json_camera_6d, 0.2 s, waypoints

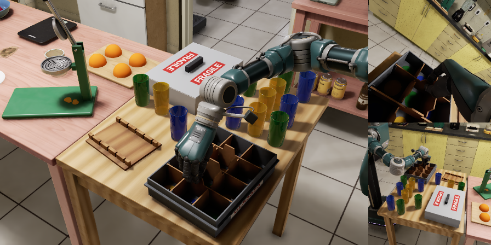R 33 138 1020, -2 83 56, -56 46 -69, 1, tips 14 38 124, 17 53 125, 6 53 124, -10 40 62, -21 38 55. Camera 832, 0 -77 -63
{"arm": {"position": [0.033, 0.138, 1.020], "rotation": [0.826, 0.329, -0.458, -0.564, 0.457, -0.688], "gripper": 0.001, "thumb": [0.014, 0.038, 0.124], "index": [0.017, 0.053, 0.125], "middle": [0.006, 0.053, 0.124], "ring": [-0.010, 0.040, 0.062], "little": [-0.021, 0.038, 0.055]}}

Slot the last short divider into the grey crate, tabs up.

{"arm": {"position": [0.034, 0.138, 1.021], "rotation": [0.826, 0.329, -0.458, -0.564, 0.457, -0.688], "gripper": 0.005, "thumb": [0.014, 0.036, 0.124], "index": [0.016, 0.056, 0.125], "middle": [0.006, 0.056, 0.124], "ring": [-0.010, 0.040, 0.062], "little": [-0.020, 0.038, 0.054]}}
